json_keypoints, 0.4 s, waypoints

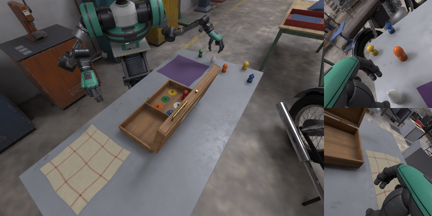R 503 -265 148, 9 1 -100, 100 0 9, 50, tips 15 14 124, 24 80 125, 6 80 125, -10 40 66, -22 39 60. L 280 584 105, 8 5 -100, -78 -62 -9, 51, tips 15 -14 124, 24 -79 125, 6 -80 125, -10 -40 66, -21 -39 60. Base. Camera 1156 -122 681, -63 19 -75, 34 94 -5
{"right": {"points": [491.9, -266.3, 267.5, 467.6, -265.4, 144.8, 537.8, -265.4, 151.2], "thumb": [15.1, 14.2, 124.2], "index": [23.6, 79.9, 125.2], "middle": [6.2, 79.6, 125.2], "ring": [-9.9, 40.3, 66.0], "little": [-21.5, 39.3, 60.0]}, "left": {"points": [270.5, 577.9, 224.9, 252.2, 562.3, 102.0, 307.6, 606.3, 108.8], "thumb": [14.7, -13.7, 124.5], "index": [23.7, -79.2, 125.4], "middle": [6.5, -80.2, 125.2], "ring": [-9.8, -40.3, 65.8], "little": [-21.5, -39.4, 59.6]}, "base": [0.0, 0.0, 0.000]}

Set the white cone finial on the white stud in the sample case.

{"right": {"points": [491.9, -266.2, 267.5, 467.3, -265.3, 144.8, 538.0, -265.3, 151.2], "thumb": [15.2, 14.1, 124.1], "index": [23.5, 79.9, 125.0], "middle": [6.1, 79.9, 125.0], "ring": [-9.9, 40.4, 66.0], "little": [-21.3, 39.3, 60.1]}, "left": {"points": [273.0, 583.2, 141.9, 254.5, 567.7, 19.1, 310.1, 611.8, 25.8], "thumb": [14.7, -15.2, 124.5], "index": [23.7, -77.8, 125.4], "middle": [6.5, -78.6, 125.2], "little": [-21.3, -39.4, 59.7]}, "base": [0.0, 0.1, 0.000]}
